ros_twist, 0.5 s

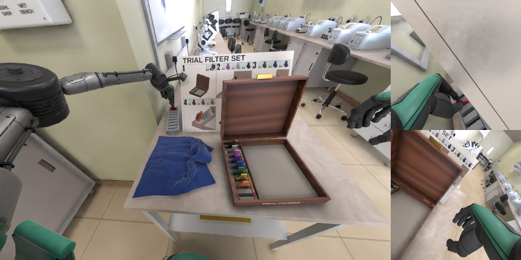R 519 -294 180, 1 1 -100, 97 25 1, 40, tips 15 19 124, 21 74 125, 4 74 125, -12 75 122, -28 77 109. L 727 339 66, 2 -1 -100, -96 -30 -2, 0, tips 15 -36 125, 17 -52 126, 6 -43 72, -10 -40 64, -21 -40 58. Base. Head 17 31. Camera 180 26 424, 70 25 -67, 28 -96 -6

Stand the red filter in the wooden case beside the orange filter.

right_twist: {linear: {x: 0.000, y: 0.000, z: 0.000}, angular: {x: 0.00, y: 0.00, z: 0.00}}
right_gripper: {position: 0.040}
right_thumb: {thumb_x: 0.000, thumb_y: 0.000, thumb_z: 0.000}
right_index: {index_x: 0.000, index_y: 0.000, index_z: 0.000}
right_middle: {middle_x: 0.000, middle_y: 0.000, middle_z: 0.000}
right_ring: {ring_x: 0.000, ring_y: 0.000, ring_z: 0.000}
right_little: {little_x: 0.000, little_y: 0.000, little_z: 0.000}
left_twist: {linear: {x: -0.039, y: -0.022, z: 0.119}, angular: {x: 0.00, y: 0.00, z: 0.00}}
left_gripper: {position: 0.000}
left_thumb: {thumb_x: 0.000, thumb_y: 0.000, thumb_z: 0.000}
left_index: {index_x: 0.000, index_y: 0.000, index_z: 0.000}
left_middle: {middle_x: 0.000, middle_y: 0.000, middle_z: -0.003}
left_ring: {ring_x: 0.000, ring_y: -0.001, ring_z: -0.002}
left_little: {little_x: 0.000, little_y: 0.000, little_z: 0.000}
cmd_vel: {linear: {x: 0.000, y: 0.000}, angular: {z: 0.000}}
head: {pan: 0.00, tilt: 0.00}
